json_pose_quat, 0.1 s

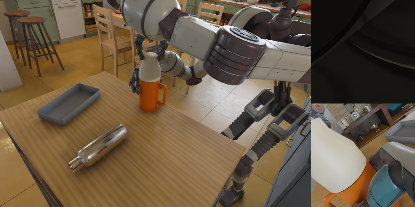R 611 -192 112, 3 92 -40, 100 -4 0, 87, tips 21 7 154, 29 116 157, 6 112 155. L 612 -185 270, 0 1 -100, 99 -16 0, 49, tips 21 -23 153, 34 -91 155, 8 -92 154. Base. Camera 922 501 581, -36 -72 -60, -91 41 5
{"right": {"position": [0.611, -0.192, 0.112], "rotation": [0.381, -0.603, -0.580, -0.392], "gripper": 0.087, "thumb": [0.021, 0.007, 0.154], "index": [0.029, 0.116, 0.157], "middle": [0.006, 0.112, 0.155]}, "left": {"position": [0.612, -0.185, 0.270], "rotation": [0.003, -0.761, -0.649, -0.001], "gripper": 0.049, "thumb": [0.021, -0.023, 0.153], "index": [0.034, -0.091, 0.155], "middle": [0.008, -0.092, 0.154]}, "base": [0.000, 0.000, 0.000]}

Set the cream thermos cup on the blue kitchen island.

{"right": {"position": [0.611, -0.192, 0.113], "gripper": 0.073, "thumb": [0.024, 0.045, 0.150], "index": [0.029, 0.104, 0.159], "middle": [0.007, 0.098, 0.154]}, "left": {"position": [0.612, -0.184, 0.270], "rotation": [0.001, -0.639, -0.769, 0.000], "gripper": 0.034, "thumb": [0.024, -0.058, 0.143], "index": [0.032, -0.072, 0.150], "middle": [0.008, -0.075, 0.149]}}
